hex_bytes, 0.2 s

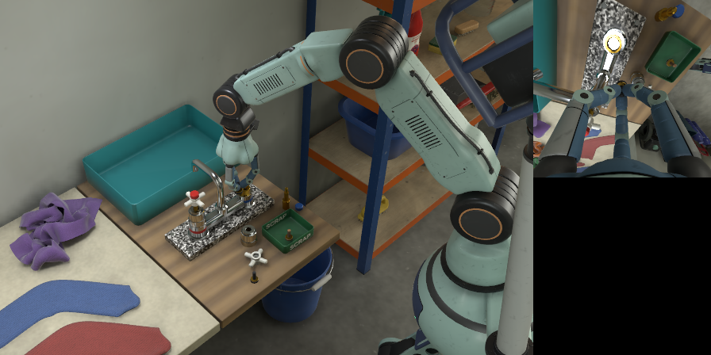R -69 1080 1152, 0 100 0, 58 0 -81, 3, tips 0 -10 146, 8 4 146, -8 4 146. Base. Camera 1226, 0 68 74, 100 0 0

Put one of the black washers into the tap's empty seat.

94D6B6843800800800FFF800800800800800800800800800800800800
